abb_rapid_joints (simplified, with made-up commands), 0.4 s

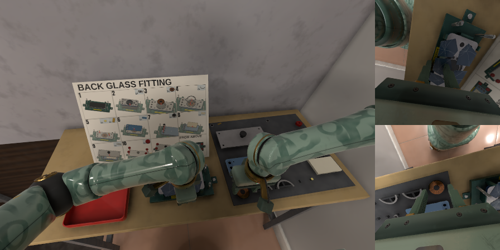R joints 94 52 -119 136 88 -83 113, 311 -205 43, 0 0 -100, 1 100 0, 50. L joints 55 9 -78 112 98 -136 58, 331 -17 43, 7 0 -100, 99 10 7, 30. Torso joints 314. Base. Head -7 49. Camera 153 -9 547, 66 -8 -75, -12 -99 0
T_ROB_R: MoveAbsJ [93.9,51.7,-119.4,135.5,87.7,-82.7,113.3], v10, fine, tool0;
T_ROB_R: g_MoveTo 50.0;
T_ROB_L: MoveAbsJ [55.3,9.4,-78.5,112.1,97.6,-136.4,57.8], v10, fine, tool0;
T_ROB_L: g_MoveTo 30.3;
Set_torso [313.8];
Set_base [0.0,0.0,0.0];
Set_head [-6.8,48.6];

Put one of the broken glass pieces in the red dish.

T_ROB_R: MoveAbsJ [94.0,51.7,-119.4,135.5,87.7,-82.7,113.3], v10, fine, tool0;
T_ROB_L: MoveAbsJ [56.0,9.1,-79.5,113.0,98.7,-136.5,59.7], v20, fine, tool0;
T_ROB_L: g_MoveTo 29.8;
Set_base [0.2,-0.2,0.0];
